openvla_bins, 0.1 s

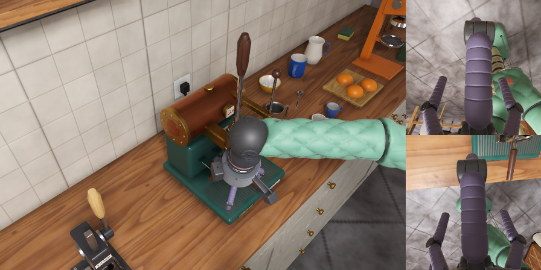R 76 127 854, -4 50 86, 27 -83 49, 102. L 120 445 659, 0 71 71, 2 -71 71, 102. Camera 995, 0 -71 -71

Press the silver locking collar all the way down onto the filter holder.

done
